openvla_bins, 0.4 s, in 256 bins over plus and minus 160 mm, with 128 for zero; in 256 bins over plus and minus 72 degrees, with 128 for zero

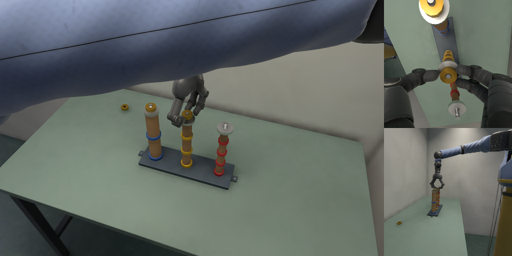R -15 -35 886, -2 71 70, 55 -58 60, 34, tips 0 -31 158, 15 25 160, -15 27 160. Base. Camera 859, 2 -71 -71

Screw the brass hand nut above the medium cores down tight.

129 127 129 130 76 77 60 128 130 128 128 130 128 128 129 128 128 128 128
